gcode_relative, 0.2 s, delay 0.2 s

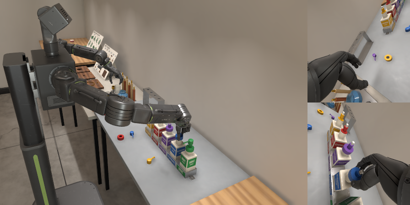R 540 -406 159, -2 -2 -100, 73 69 -2, 31, tips 11 17 104, 20 62 105, 5 61 105, -8 33 52, -17 33 47. L 453 268 204, 0 0 -100, -87 50 0, 45, tips 12 -11 104, 20 -68 105, 5 -68 106, -8 -34 55, -18 -33 50. Base. Camera -47 -1177 829, 43 78 -45, 88 -47 4

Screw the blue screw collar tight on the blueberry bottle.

T1 G91 G1 X-0.7 Y-0.6 Z-0.4 A-0.3 B-0.3 C-19.0 S16.7
T1 M100 (ring) -0.9 -0.1 -1.7
T1 M100 (little) -0.2 -0.1 -1.2
T2 G91 G1 X0.0 Y0.0 Z0.0 A0.0 B0.0 C0.0 S45.0
